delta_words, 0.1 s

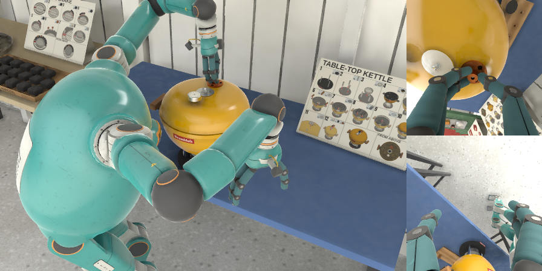R 135 733 817, -1 100 0, -93 -1 -36, 122, tips 0 -70 146, 12 69 146, -12 69 147. L 34 689 1338, 14 99 -8, 31 3 95, 11, tips 0 15 146, 12 -12 147, -12 -15 147. Base. Camera 987, 0 57 82, 100 1 0

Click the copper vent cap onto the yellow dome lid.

R right 0 close 1t500499499i500500500m500499500 L right 0 open 6t500503500i500497500m500497500 B500500500
